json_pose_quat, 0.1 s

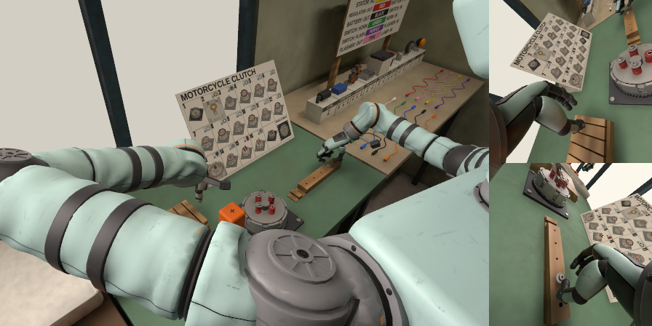R 528 -303 45, 0 0 -100, 38 92 0, 14, tips 14 21 91, 14 58 92, 6 36 62. L 470 168 151, 0 0 -100, -89 46 0, 28, tips 13 -19 104, 20 -59 106, 6 -59 105. Base. Camera -42 341 709, 66 -37 -65, -45 -89 6
{"right": {"position": [0.528, -0.303, 0.045], "rotation": [0.001, 0.194, 0.981, 0.000], "gripper": 0.014, "thumb": [0.014, 0.021, 0.091], "index": [0.014, 0.058, 0.092], "middle": [0.006, 0.036, 0.062]}, "left": {"position": [0.470, 0.168, 0.151], "rotation": [0.002, -0.519, 0.855, -0.001], "gripper": 0.028, "thumb": [0.013, -0.019, 0.104], "index": [0.020, -0.059, 0.106], "middle": [0.006, -0.059, 0.105]}, "base": [0.000, 0.000, 0.000]}

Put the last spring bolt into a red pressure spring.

{"right": {"position": [0.529, -0.305, 0.040]}, "left": {"thumb": [0.013, -0.018, 0.104], "middle": [0.006, -0.060, 0.105]}}
